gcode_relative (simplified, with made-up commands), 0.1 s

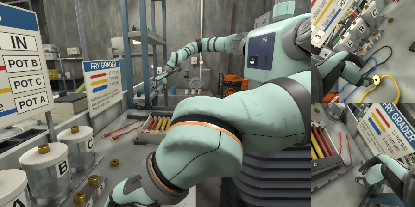R 487 -225 1043, 0 0 -100, 98 19 0, 16, tips 13 25 105, 18 53 105, 3 54 105. L 512 525 969, 0 -1 -100, -97 24 -1, 42, tips 13 -12 104, 18 -67 106, 3 -67 105. Base. Camera 460 731 1229, 6 -96 -26, -100 -5 -4

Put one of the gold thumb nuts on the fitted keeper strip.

T1 G91 G1 X0.0 Y0.0 Z0.0 A0.0 B0.0 C0.0 S16.0
T2 G91 G1 X0.0 Y2.5 Z-12.5 A0.0 B-0.1 C0.7 S43.0
